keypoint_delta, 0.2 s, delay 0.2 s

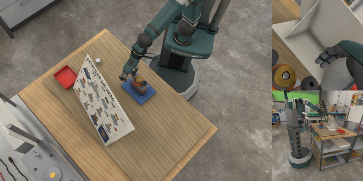R -17 1163 590, 0 100 0, -74 0 -68, 71, tips 15 4 125, 21 89 125, 4 89 125. Base. Camera 2137, 1 92 39, 100 -1 0

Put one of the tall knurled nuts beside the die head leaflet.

R515497513489500491511501511t500507500i500490500m500491500 B500500500
